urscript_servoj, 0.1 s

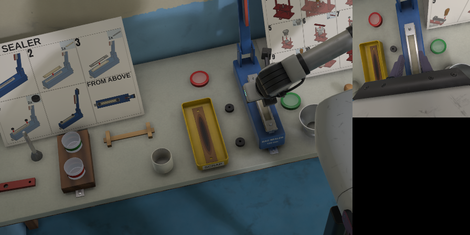R joints 36 105 -104 133 -119 75 102, 661 167 106, 50 1 -87, 5 -100 1, 38. Torso joints 657. Camera -313 453 1384, 60 -3 -80, -19 -98 -10
servoj([0.6234, 1.8243, -1.8098, 2.3186, -2.0847, 1.3041, 1.7740])
rq_move(167)
set_torso([0.657])

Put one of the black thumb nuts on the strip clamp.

servoj([0.6050, 1.8349, -1.7870, 2.2420, -1.9695, 1.2389, 1.5650])
